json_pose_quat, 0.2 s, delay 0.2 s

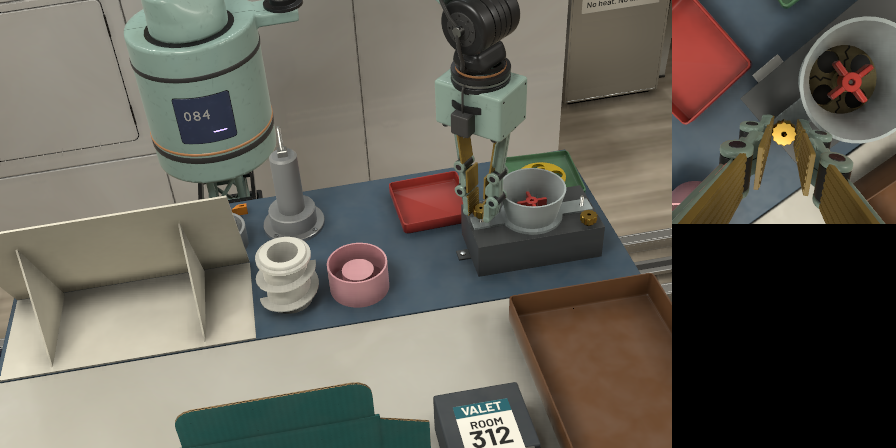R 676 474 111, 0 0 -100, 73 68 0, 25. Camera 1817 169 1037, -78 4 -63, 13 99 -10
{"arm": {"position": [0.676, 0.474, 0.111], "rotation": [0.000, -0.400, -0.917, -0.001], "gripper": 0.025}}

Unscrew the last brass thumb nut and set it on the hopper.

{"arm": {"position": [0.699, 0.476, 0.129], "rotation": [0.002, -0.598, -0.802, 0.002], "gripper": 0.015}}
